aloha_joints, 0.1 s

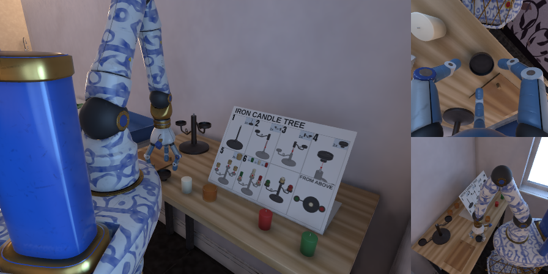R joints 13 22 0 144 -2 14 -78, 336 -78 67, 0 0 -100, 40 92 0, 77, tips 0 -46 146, 40 23 146, -40 23 147. Torso joints 583. Base. Camera -481 -322 511, 92 10 -37, 11 -99 1
[0.219, 0.378, -0.007, 2.512, -0.035, 0.243, -1.354, 0.54, 0.000, -0.046, 0.146, 0.040, 0.023, 0.146, -0.040, 0.023, 0.147, 0.583, 0.000, 0.000, 0.000]

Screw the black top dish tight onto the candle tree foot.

[0.234, 0.394, 0.011, 2.523, -0.050, 0.218, -1.399, 0.54, 0.000, -0.047, 0.146, 0.040, 0.023, 0.146, -0.040, 0.023, 0.147, 0.583, 0.000, 0.000, 0.000]
